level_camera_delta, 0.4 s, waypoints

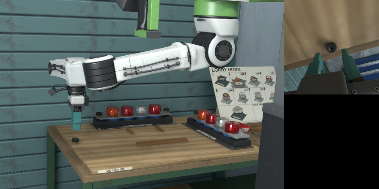R -234 429 1470, 0 100 0, 30 0 -95, 42. Base. Camera 511, 1 20 98, 100 -5 0

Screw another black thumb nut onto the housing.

R500524501500474500500 B500500500
